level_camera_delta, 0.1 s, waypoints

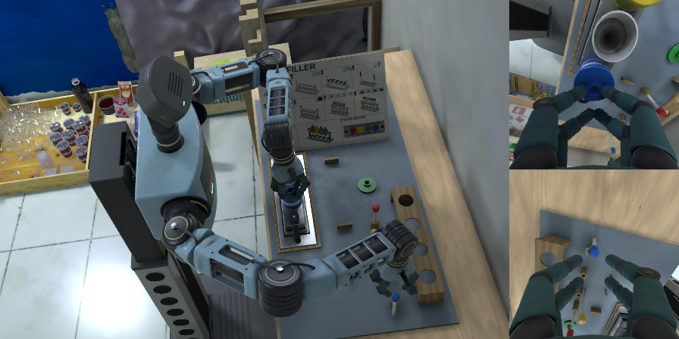R 158 1426 705, 0 100 0, -95 0 -33, 30, tips 18 -23 131, 19 23 131, -19 24 131, -19 -24 131. L -83 1393 985, 8 98 -16, 90 -1 44, 16, tips 19 16 130, 19 -16 130, -19 -6 128, -19 6 128. Base. Camera 1601, -11 79 61, 99 14 0

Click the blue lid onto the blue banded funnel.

R500500500500500500499t500501500i500500500m500499500r500500500 L500504500500500500484t500492497i500514495m500505498r500496498 B500499500
